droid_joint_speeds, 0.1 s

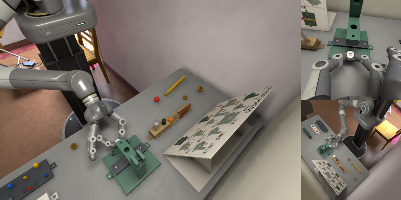R joints 84 111 46 132 9 -68 7, 539 -13 63, 79 4 -61, 9 -99 5, 18, tips 0 -24 176, 30 109 169, 0 18 178, -30 108 169. Torso joints 913. Camera 860 -82 667, -51 39 -76, 61 79 0

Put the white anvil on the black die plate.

[-0.13, 0.02, 0.13, -0.14, 0.10, 0.04, -0.02, 0.98, 0.000, 0.000, 0.000, 0.000, 0.000, 0.000, 0.000, 0.000, 0.000, 0.000, 0.000, 0.000, 0.000]
